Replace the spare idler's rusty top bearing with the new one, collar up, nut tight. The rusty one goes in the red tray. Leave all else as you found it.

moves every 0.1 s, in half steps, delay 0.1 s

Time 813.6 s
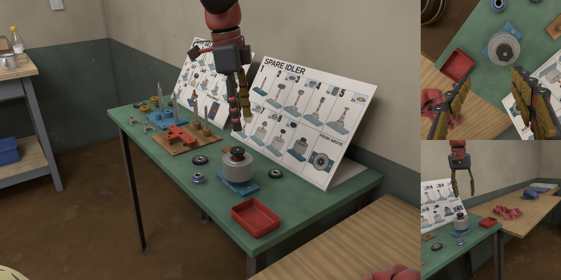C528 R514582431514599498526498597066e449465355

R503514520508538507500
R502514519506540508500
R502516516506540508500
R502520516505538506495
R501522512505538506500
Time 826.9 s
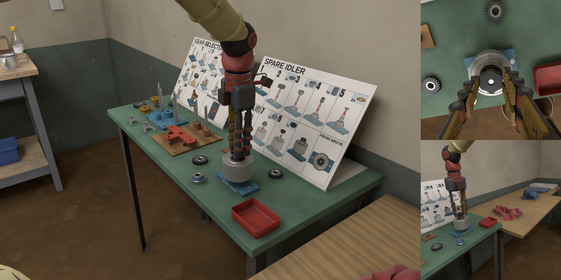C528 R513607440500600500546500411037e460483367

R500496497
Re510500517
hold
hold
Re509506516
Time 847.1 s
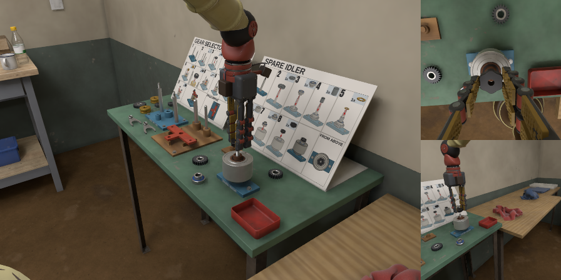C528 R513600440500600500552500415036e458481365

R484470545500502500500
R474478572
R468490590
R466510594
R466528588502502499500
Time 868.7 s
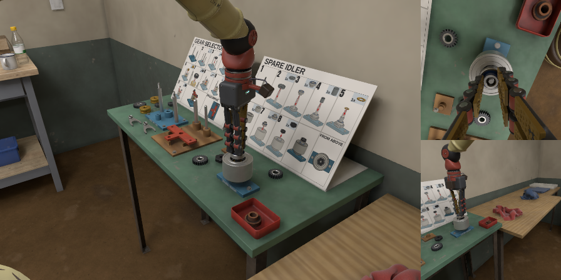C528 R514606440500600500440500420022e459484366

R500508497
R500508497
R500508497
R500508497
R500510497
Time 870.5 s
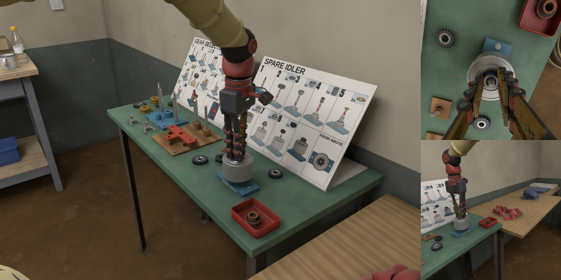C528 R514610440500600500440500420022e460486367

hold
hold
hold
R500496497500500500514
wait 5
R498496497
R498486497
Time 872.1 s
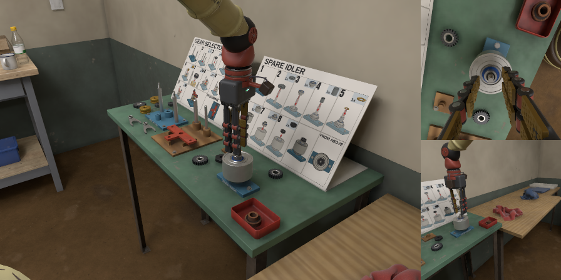C528 R514603440500600500441500419036e459482365

R483470548500464500500
R478482554498462501507
R478490557500462500500
R478494557501462502500
R480500556501462502500
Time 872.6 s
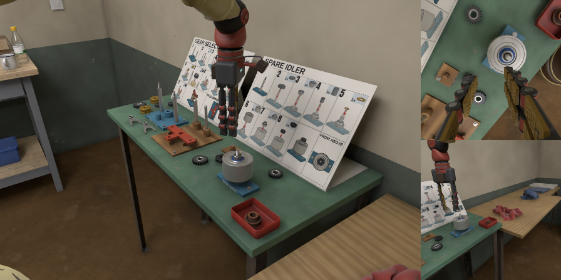C528 R509596453500600499469499405043e456485371

R480508556503462500504
R480524550502462499500
R483536543502462499503
R487554532501462502500
R493562523501462502503
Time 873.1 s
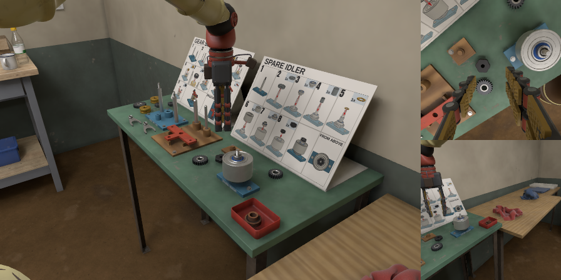C528 R504601467500600499503499400050e455494380

R495570514503462500500
R496570505502464499500
R496560498502470499500
R498544497502478499500
R499522496503488500500
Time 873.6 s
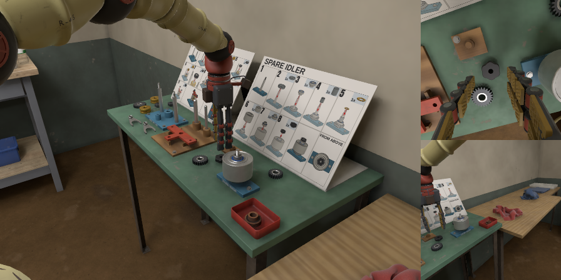C528 R503619471500600499535499406053e457505386

hold
hold
R500494497500500500500
hold
hold
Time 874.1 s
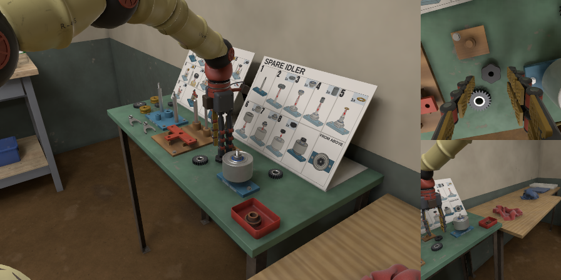C528 R502622471500600500540500408053e457507386

R500512497
R499526496
R499534496
R500528497
R500524497
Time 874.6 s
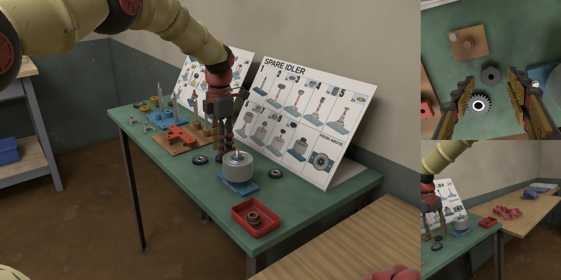C528 R502627471500600500540500408053e458510387

R499518496
R499510496
hold
hold
R500496497500500500475
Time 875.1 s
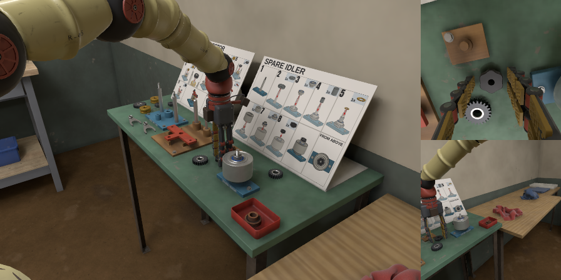C528 R502631471500600500540500408053e458512388

hold
hold
hold
hold
hold
hold
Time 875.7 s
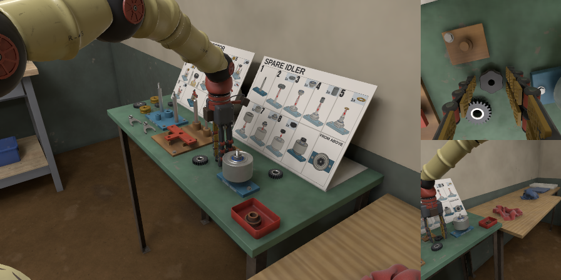C528 R502631471500600500540500408049e458512388

hold
hold
hold
hold
hold
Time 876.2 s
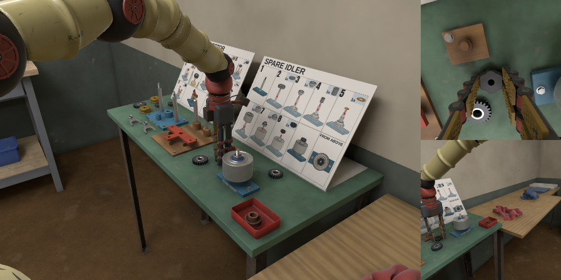C528 R502631471500600500540500408036e458512388

hold
hold
R500476497
R500454497500498500500
R500424497500494500500
R500408493500490500500
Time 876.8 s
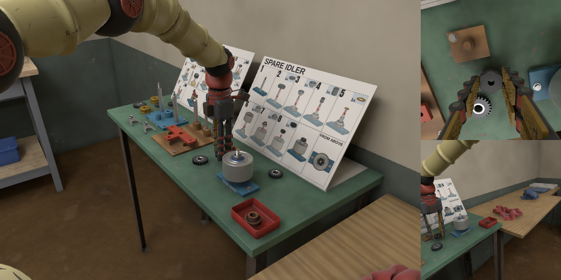C528 R503628471500600500540500408036e458510387

R503394490500486500500
R505390481500486500500
R514398459498488501500
R523414435498490501500
R531446411498492501500
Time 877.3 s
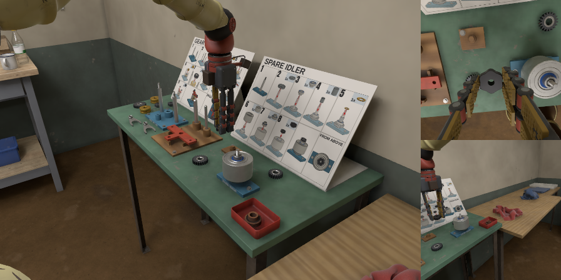C528 R504601466500600500550500414036e455495380

R534476399
R534502399498498501500
R531516411498498501500
R520526440498496501500
R510530467
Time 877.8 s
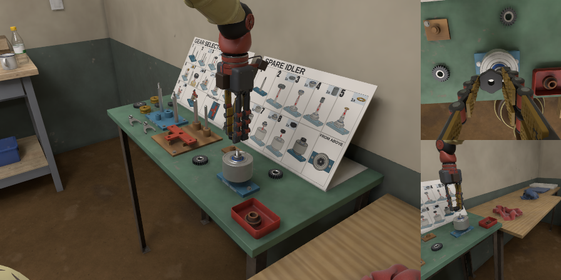C528 R512598444500600500553501415036e457482366

R502518486499498498500
R500506493
hold
hold
hold
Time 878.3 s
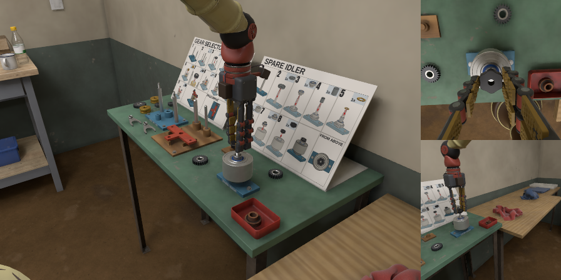C528 R513602440500600500555500416036e458482365

R500502497
R500506497
R500508497
R499504498
R499504498
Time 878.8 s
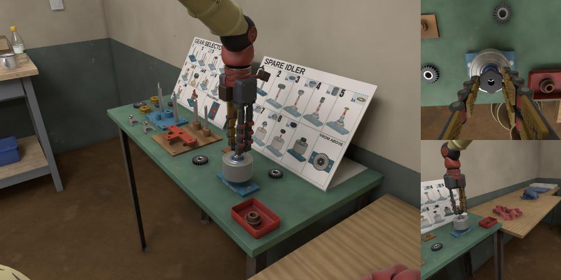C528 R513604440500600500555500416036e459483366

R500506497
R500508497
R500506497
R500506497
R500508497
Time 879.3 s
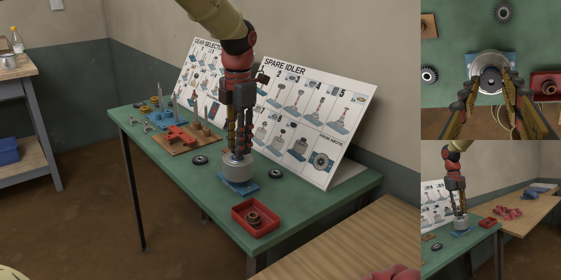C528 R513606440500600500555500416036e459484366

hold
R500498497
hold
hold
hold
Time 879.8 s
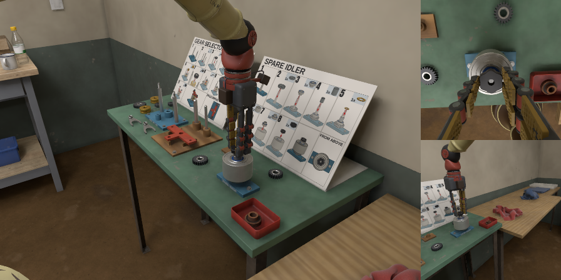C528 R513606440500600500555500416036e459484366

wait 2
R500498497500546500500
R500500497500592500500
R500500497502616499500
R500500497502616499500
R500500497500616500500
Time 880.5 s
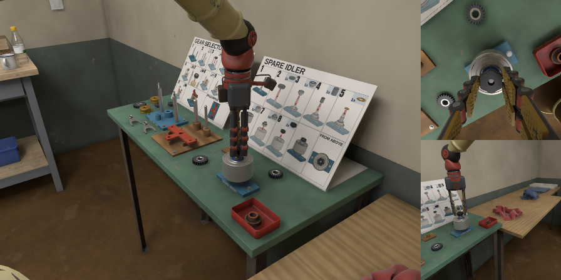C528 R513606440500600500506500400036e459484366

R500500497500618500500
R500500497500618500500
R500500497500618500500
R500500497502618499500
R499500496502616499500
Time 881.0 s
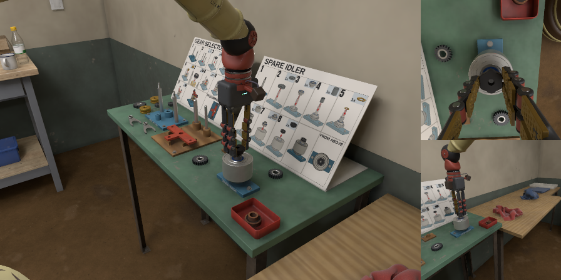C528 R513606440500600500411500454036e459484367

R499500496500616500500
R499500496500618500500
R499500496502618499500
R499500496502616499500
R498500497500616500500
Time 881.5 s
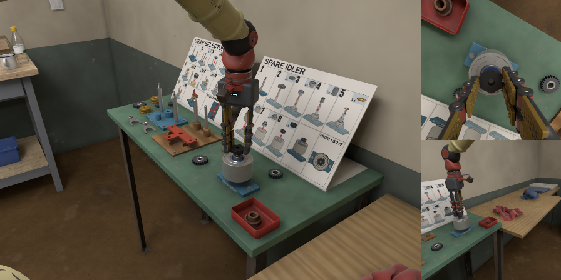C528 R514606440500600500411500545036e460484366

R499500498500618500500
R499500498500618500500
R499500498500616500500
R499500498500616500500
R499500498500618500500
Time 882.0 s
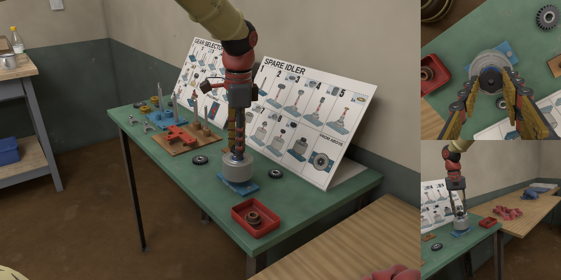C528 R514606440500600500494500600036e460484366

R499500498500618500500
R499500498500616500500
R499500498500616500500
R499500498500618500500
R499500498500618500500
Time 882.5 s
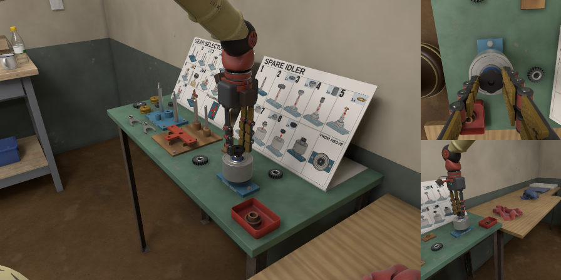C528 R513606440500600500589500546036e459484366

R499500498500612500511
R500500497500586500500
R500500497500554500500
R500500497500526500500
hold
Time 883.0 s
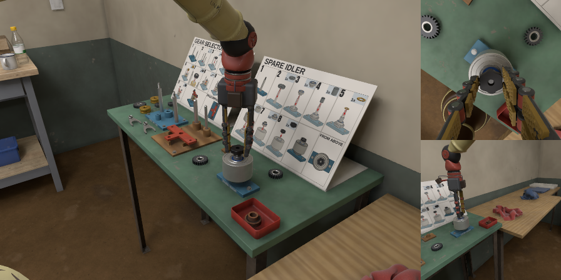C528 R513607440500600500596500473041e459484366

hold
hold
hold
hold
hold
R499496498500454500500
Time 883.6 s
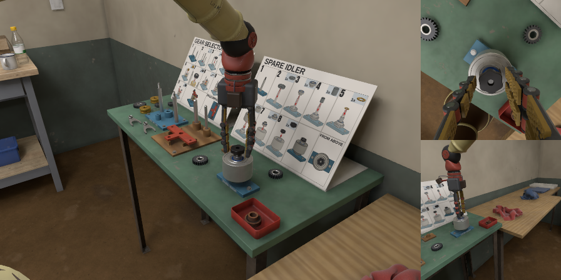C528 R513607440500600500596500471047e459484366

R499496498500408500500
R500496497500384500500
R500496497500384500500
R500496497500384500500
R500496497500384500500
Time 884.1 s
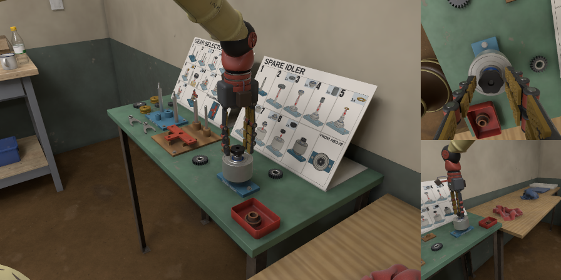C528 R513607440500600500590500543047e459484366

R499496496500382500500
R499496496500382500500
R500496497498384501500
R500498497498384501500
R499498498500384500500
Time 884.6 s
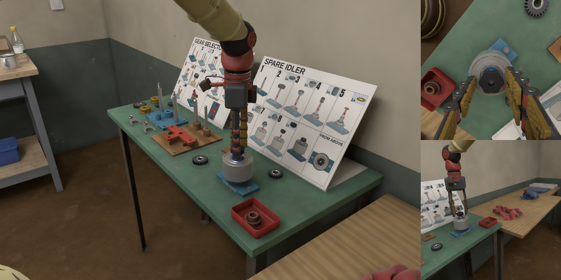C528 R513606440500600500518500598047e459484366

R499496498500384500500
R500494497500384500500
R500496497500384500500
R500498497500382500500
R500496497500382500500
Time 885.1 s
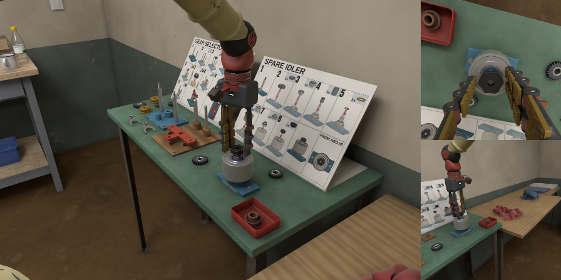C528 R513606440500600500424500565047e459484366

R500496497498384501500
R500496497498384501500
R499498498500384500500
R499496498500384500500
R499496498500384500500
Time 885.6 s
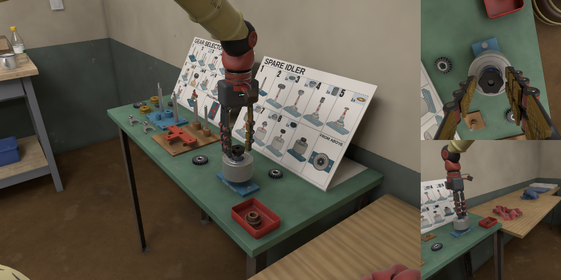C528 R514606440500600500410500457047e459484366

R500496497501384502500
R500498497501384502500
R500496497500386500486
R499496498500400500500
R499496498500420500500
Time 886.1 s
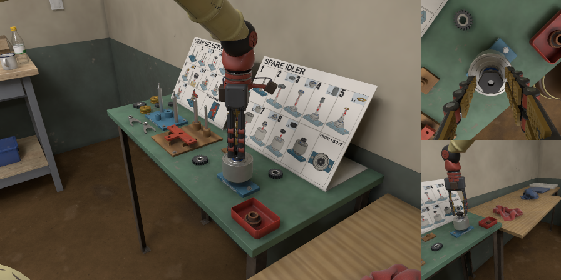C528 R514606440500600500491500400047e459484366

R500496497500454500500
hold
R499496496500506500500
R499496496500522500493
R499498496502558499500
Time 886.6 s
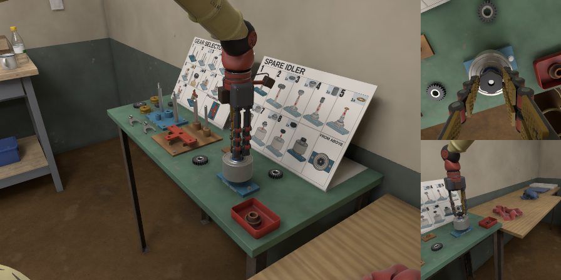C528 R513606440500600499528499404037e459484366

R499498496502594499500
R499498496500612500500
R500498497501616502500
R499498496501618502500
R498498497500618500500
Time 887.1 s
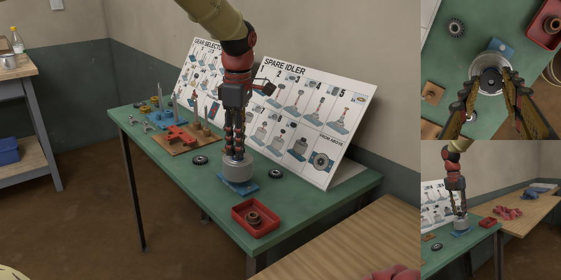C528 R514606440500600500451500413036e459484366

R498498497500616500500
R499498498502616499500
R499498498502616499500
R499498498502618499500
R499498498502618499500
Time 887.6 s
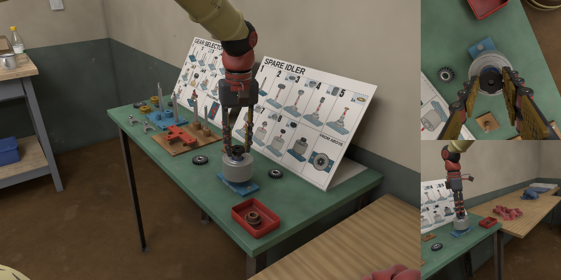C528 R514606440500600500400500499036e459484366

R499498498502616499500
R499498498500616500500
R499498498500616500500
R499498498499618498500
R499498498499618498500
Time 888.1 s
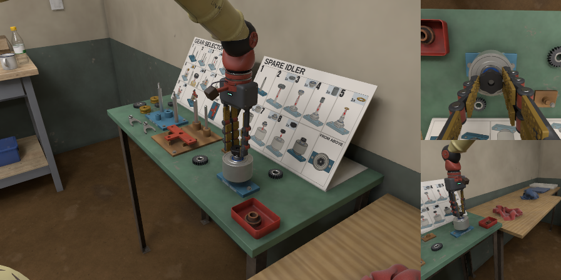C528 R513606440499600500449500586036e460484366

R499498498499616498500
R499498498500616500500
R499498498500616500500
R500498497500618500500
R500498497500618500500
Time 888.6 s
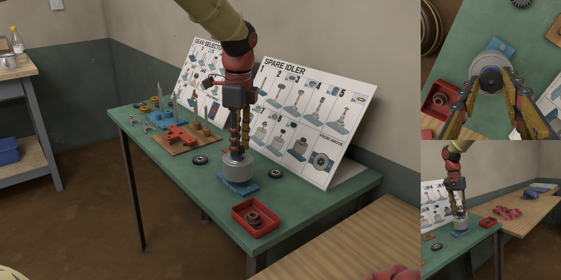C528 R513607440500600500540500592036e459484366

R500498497499616498500
R500498497499616498500
R500498497500614500510
R500496497502594499500
R500496497502566499500
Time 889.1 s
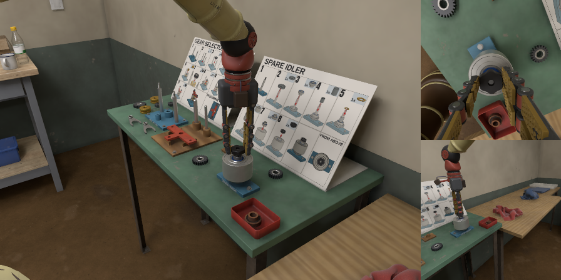C528 R513607440500600500600500502036e459484366

R500496497500534500500
R500496497500512500500
hold
hold
hold
